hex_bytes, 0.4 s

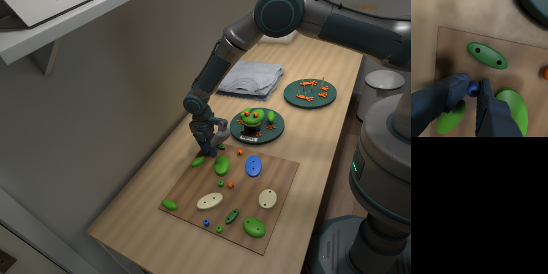R -107 726 718, 5 100 -4, 81 -6 -58, 17. Base. Camera 748, -12 66 74, 98 18 0

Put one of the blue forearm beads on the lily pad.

93A8D050A8087FD81CDD9800800800
